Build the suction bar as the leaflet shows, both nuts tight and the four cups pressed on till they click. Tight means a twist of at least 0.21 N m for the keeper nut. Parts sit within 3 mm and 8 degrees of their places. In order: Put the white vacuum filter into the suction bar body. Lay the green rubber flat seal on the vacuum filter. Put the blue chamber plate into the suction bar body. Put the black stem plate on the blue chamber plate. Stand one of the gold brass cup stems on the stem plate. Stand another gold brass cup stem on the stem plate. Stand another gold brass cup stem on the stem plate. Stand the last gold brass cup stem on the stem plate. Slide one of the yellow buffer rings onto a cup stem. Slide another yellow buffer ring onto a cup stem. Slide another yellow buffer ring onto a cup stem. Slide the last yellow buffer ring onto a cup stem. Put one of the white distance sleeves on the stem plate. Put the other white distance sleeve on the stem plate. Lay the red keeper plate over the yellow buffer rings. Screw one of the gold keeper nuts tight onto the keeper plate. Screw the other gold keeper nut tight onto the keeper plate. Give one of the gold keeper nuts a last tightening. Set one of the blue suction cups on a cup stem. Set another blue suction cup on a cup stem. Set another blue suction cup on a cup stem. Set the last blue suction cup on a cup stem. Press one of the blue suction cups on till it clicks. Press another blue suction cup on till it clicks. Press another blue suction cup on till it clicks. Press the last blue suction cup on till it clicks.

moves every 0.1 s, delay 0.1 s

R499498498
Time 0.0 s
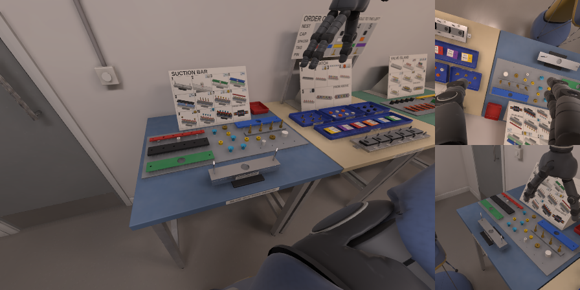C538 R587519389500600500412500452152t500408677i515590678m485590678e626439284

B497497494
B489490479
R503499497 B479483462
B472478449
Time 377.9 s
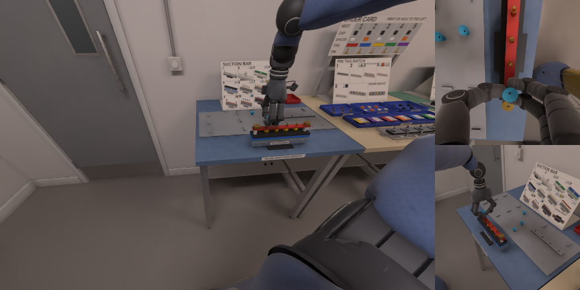C538 R551578392501600500511500401000t500486659i515508660m485507660e633461323

R500502498498500500500
R499503498
R499503499499500499500
R499502498
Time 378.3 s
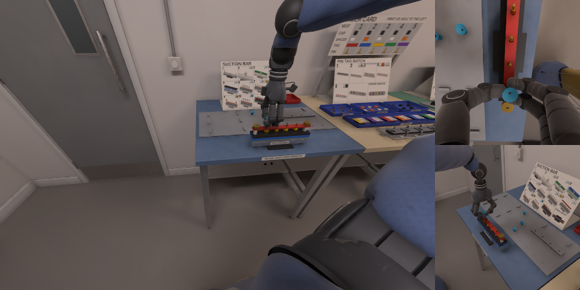C538 R551579391501600498511498401000t500486659i515508660m485508660e633462324

R499501498500500500500
R500501499
R500501499
R500501499
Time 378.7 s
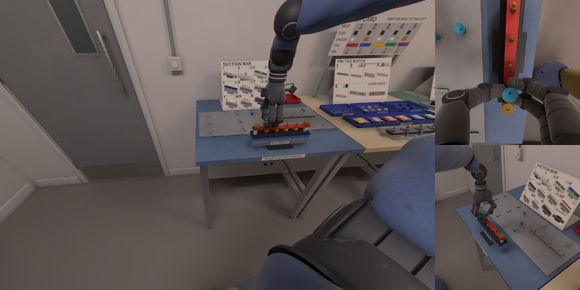C538 R551581391501600498511497401000t500486659i515508660m485508660e632462326

R499502498
R499501498
hold
hold
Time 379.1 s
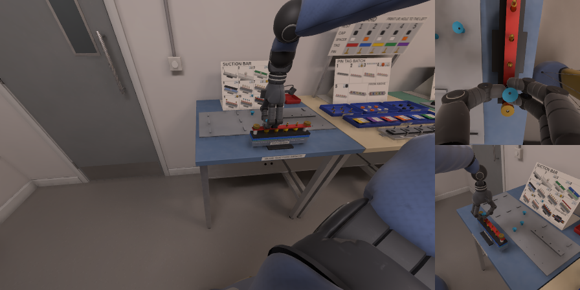C538 R551582391501600498511497401000t500486659i515508660m485508660e632462326

Rm500500499
Rt500497500i500505500m500506500
Rt500490501i500513500m500513500
Rt500487500i500517500m500513500
Rt500489500i500514500m500514500
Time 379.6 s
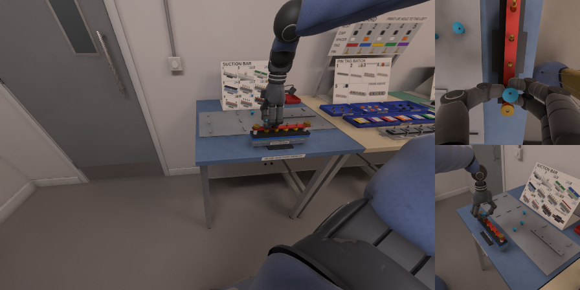C538 R551582391501600498511497401008t500483659i515513660m485513660e632462326

R500498499
R500497499t500498500i500503500m500505500
R499496499
R499491498
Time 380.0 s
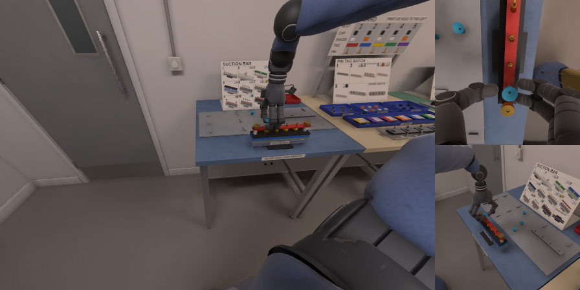C538 R551581391501600498511497401032t500472659i515526660m485526660e633462326

R499485499
R500479504
R500479510
R499486522
